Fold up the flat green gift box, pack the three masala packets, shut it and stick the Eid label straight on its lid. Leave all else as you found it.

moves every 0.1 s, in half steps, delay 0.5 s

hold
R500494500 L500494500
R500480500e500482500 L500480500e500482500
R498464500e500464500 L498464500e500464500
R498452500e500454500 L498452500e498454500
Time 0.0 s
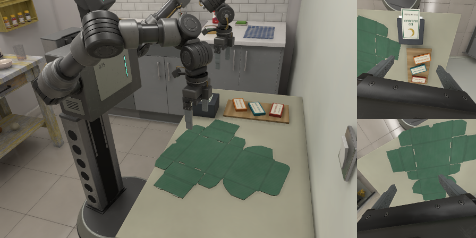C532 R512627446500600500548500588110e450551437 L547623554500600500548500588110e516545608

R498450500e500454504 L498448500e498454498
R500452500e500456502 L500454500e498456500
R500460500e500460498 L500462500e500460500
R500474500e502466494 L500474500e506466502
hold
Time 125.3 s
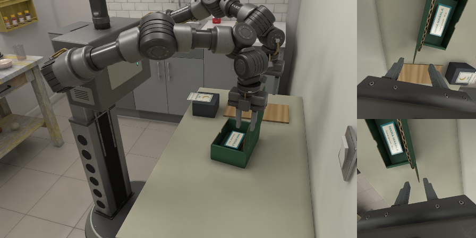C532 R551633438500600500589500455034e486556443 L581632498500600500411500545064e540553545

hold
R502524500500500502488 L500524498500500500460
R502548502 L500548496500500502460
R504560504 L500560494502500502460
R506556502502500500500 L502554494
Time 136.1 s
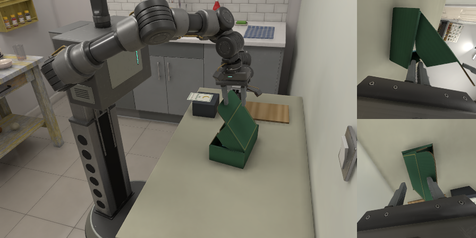C532 R548629471512599494411513545054e484547448 L550662499466547419479412458006e550603611

hold
R498502502
R482512507498500498500
R465522512498500496500
R465526512498500496500
R473526511498500496500 L500508502502500500500
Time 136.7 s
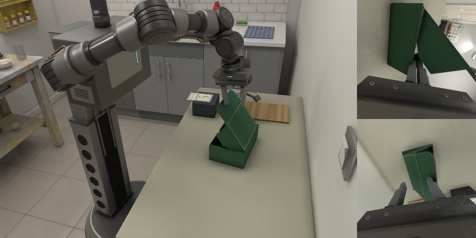C532 R548629471512599494412514545054e484547448 L549664498466546418479411459005e550605610

R480534507
R486540503
R494542500500498504500
R500540498502498506500
R504542494504500510500
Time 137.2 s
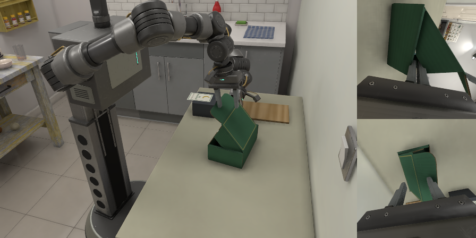C532 R541633474516598492412518545053e483548443 L549664498466546418478411459004e550605610

R508542492505500512500
R514538491506500510500
R518530491504500508500
R512518493
R506508496500498502500
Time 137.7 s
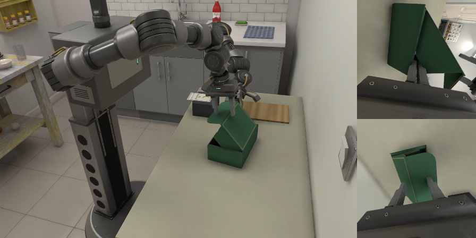C532 R540643474513599494412514545054e486554441 L549665498466546418478411459004e550605610

hold
R502506498500500500497
R504504498500500498490
R506504496498500494490
R508504498494500492490
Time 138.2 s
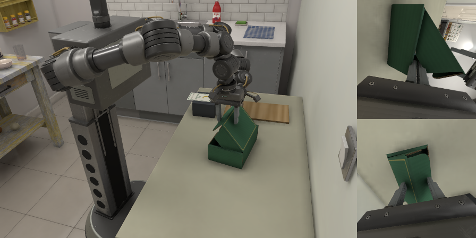C532 R542648473506600497411507545054e488560443 L549665498466546418478411459004e550605609

R510502496494500490490
R510500496494498490490
R512500497494498490490
R510500498494498490490e498492502
R508500498e498492502
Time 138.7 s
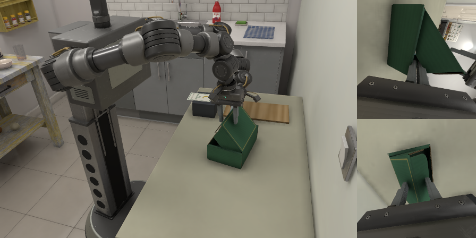C532 R543648472510599495412511545038e488559443 L549665498466546418478411459004e550605610

hold
hold
hold
hold
R502500500500500500500 L502500500500500500500
